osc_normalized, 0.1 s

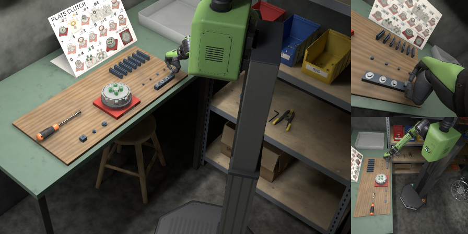R 284 -463 908, 0 0 -100, 75 -66 0, 0, tips 17 36 106, 19 56 108, 6 45 63, -10 43 56. Base. Camera -66 1304 2317, 13 -71 -69, -98 -21 4

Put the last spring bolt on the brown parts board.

[-0.003, 0.001, -0.002, -0.010, 0.000, 0.028, 1.00, 0.000, 0.000, 0.000, 0.000, 0.000, 0.000, 0.000, 0.000, 0.000, 0.000, 0.000, 0.000, 0.000, 0.000, 0.000]
